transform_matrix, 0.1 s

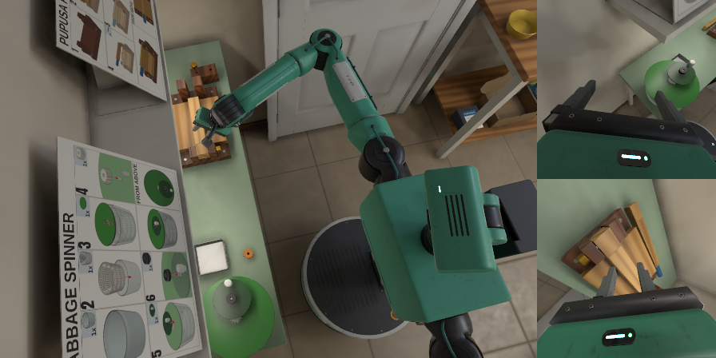R 551 -543 133, 48 -26 -84, 76 -34 55, 38. L 577 252 325, 63 -44 -64, -70 -69 -21, 110. Base. Camera 449 59 1190, -6 -34 -94, -97 23 -2
right matrix: 0.430 0.764 0.480 0.551 0.902 -0.342 -0.263 -0.543 -0.036 0.546 -0.837 0.133; gripper: 0.038
left matrix: 0.345 -0.697 0.629 0.577 -0.575 -0.686 -0.445 0.252 0.741 -0.208 -0.638 0.325; gripper: 0.110
base: 0.000 0.000 0.000

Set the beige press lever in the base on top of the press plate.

right matrix: 0.628 0.626 0.463 0.566 0.777 -0.539 -0.325 -0.547 0.046 0.564 -0.825 0.134
left matrix: 0.344 -0.697 0.629 0.577 -0.575 -0.686 -0.445 0.252 0.742 -0.208 -0.637 0.325
